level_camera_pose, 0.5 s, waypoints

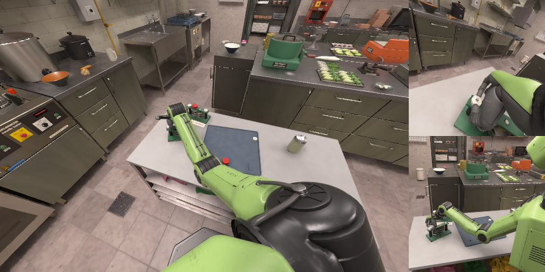R -199 558 555, -21 98 -6, -25 0 97, 9, tips 19 30 107, 19 63 109, 7 44 63, -10 42 56. Head -28 49. Camera 633, 0 75 66, 100 0 0
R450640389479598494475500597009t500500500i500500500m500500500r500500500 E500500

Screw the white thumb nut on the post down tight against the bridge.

R450640389479598495474500596020t499493500i498507499m500500506r500499505
